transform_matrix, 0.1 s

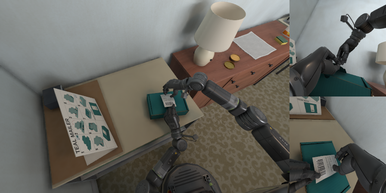R 661 133 927, -4 8 -100, 77 64 2, 23, tips 15 28 124, 21 65 125, 4 66 125, -12 66 121, -28 68 109. L 583 124 910, 92 -38 -8, -30 -56 -77, 0, tips 9 -45 123, 17 -51 125, 6 -45 64, -10 -43 57, -22 -41 51. Base. Camera 299 406 1629, 47 -15 -87, -25 -97 4
right matrix: -0.635 0.771 -0.043 0.661 0.768 0.636 0.076 0.133 0.086 0.016 -0.996 0.927; gripper: 0.023; thumb: 0.015 0.028 0.124; index: 0.021 0.065 0.125; middle: 0.004 0.066 0.125; ring: -0.012 0.066 0.121; little: -0.028 0.068 0.109
left matrix: -0.245 -0.297 0.923 0.583 -0.737 -0.561 -0.377 0.124 0.629 -0.773 -0.082 0.910; gripper: 0.000; thumb: 0.009 -0.045 0.123; index: 0.017 -0.051 0.125; middle: 0.006 -0.045 0.064; ring: -0.010 -0.043 0.057; little: -0.022 -0.041 0.051
base: 0.000 0.000 0.000

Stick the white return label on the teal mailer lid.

right matrix: -0.634 0.772 -0.040 0.662 0.768 0.635 0.078 0.140 0.086 0.019 -0.996 0.908; gripper: 0.022; index: 0.021 0.066 0.125
left matrix: -0.245 -0.297 0.923 0.583 -0.738 -0.560 -0.376 0.124 0.629 -0.773 -0.082 0.907; thumb: 0.013 -0.049 0.122; index: 0.018 -0.046 0.122
